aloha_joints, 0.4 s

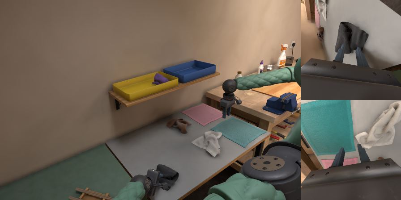R joints 101 69 -109 124 88 -81 49, 620 -360 163, 0 0 -100, -9 100 0, 40. L joints 67 80 -98 130 93 -19 57, 551 263 50, 32 -72 -61, -25 56 -79, 33. Torso joints 655. Camera -49 678 856, 75 -50 -43, -57 -82 -6
[1.162, 1.404, -1.712, 2.276, 1.617, -0.340, 0.996, 0.30, 1.760, 1.212, -1.895, 2.160, 1.538, -1.408, 0.851, 0.37, 0.655]

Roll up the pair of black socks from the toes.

[1.261, 1.359, -1.673, 2.325, 1.393, -0.651, 1.331, 0.41, 1.760, 1.212, -1.895, 2.159, 1.538, -1.408, 0.851, 0.37, 0.655]
